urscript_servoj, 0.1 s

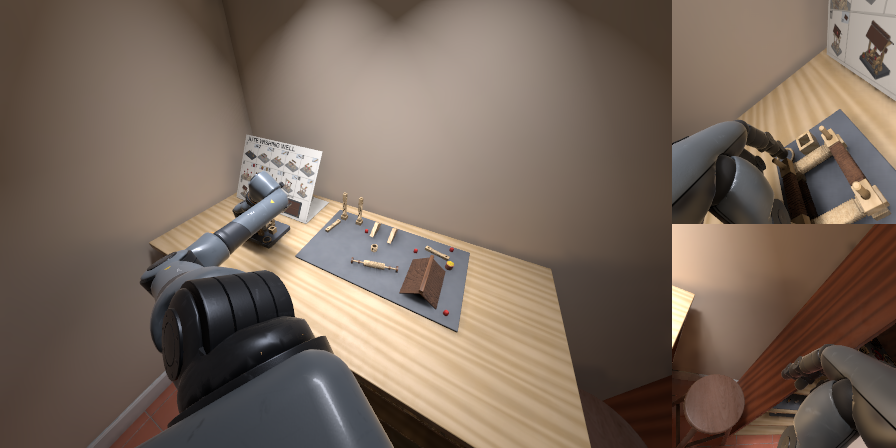R joints 38 75 -10 126 69 -93 48, 540 -275 1139, 0 0 -100, 100 0 0, 96, tips 17 -13 122, 29 106 123, 6 107 125, -18 107 121. L joints -32 54 36 84 25 -93 93, 148 802 862, -4 -2 -100, 61 -79 -1, 63, tips 17 7 124, 29 -101 125, 6 -44 71, -13 -41 63. Torso joints 634. Base. Head 60 39. Camera 93 74 1400, 39 67 -63, 87 -50 0
servoj([0.6672, 1.3167, -0.1814, 2.2020, 1.2105, -1.6155, 0.8361]) # right
rq_move(0) # right
set_thumb([0.017, -0.013, 0.122]) # right
set_index([0.029, 0.106, 0.123]) # right
set_middle([0.006, 0.107, 0.125]) # right
set_ring([-0.018, 0.107, 0.121]) # right
servoj([-0.5517, 0.9465, 0.6205, 1.4740, 0.4315, -1.6267, 1.6226]) # left
rq_move(87) # left
set_thumb([0.017, 0.007, 0.124]) # left
set_index([0.029, -0.101, 0.125]) # left
set_middle([0.006, -0.044, 0.071]) # left
set_ring([-0.013, -0.041, 0.063]) # left
set_torso([0.634])
set_base([0.000, 0.000, 0.0000])
set_head([1.0456, 0.6823])

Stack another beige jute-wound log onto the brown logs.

set_thumb([0.017, 0.008, 0.124]) # left
set_index([0.028, -0.101, 0.125]) # left
set_middle([0.006, -0.044, 0.074]) # left
set_ring([-0.013, -0.041, 0.066]) # left
set_base([0.000, 0.000, -0.0002])
